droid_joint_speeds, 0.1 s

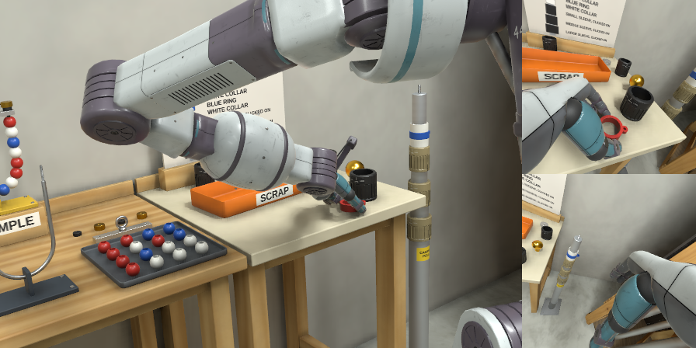R joints 6 106 9 134 70 -56 58, 540 -364 1166, 0 0 -100, 100 0 0, 119, tips 21 -14 152, 30 130 154, 6 130 155. L joints 78 53 -107 118 -11 -47 152, 606 83 838, 26 -66 -70, -93 -37 1, 32, tips 23 -20 153, 23 -91 155, 9 -55 79. Torso joints 526. Camera -815 522 1367, 95 -15 -29, -18 -98 -7

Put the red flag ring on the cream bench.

[0.01, -0.01, -0.01, 0.01, 0.00, -0.01, 0.00, 0.00, 0.000, 0.000, 0.000, 0.000, 0.000, 0.000, 0.000, 0.000, 0.000, 0.06, 0.08, 0.02, 0.12, 0.09, -0.02, -0.08, 0.63, -0.005, 0.031, 0.000, -0.005, -0.055, -0.005, 0.000, 0.010, 0.045, 0.000]
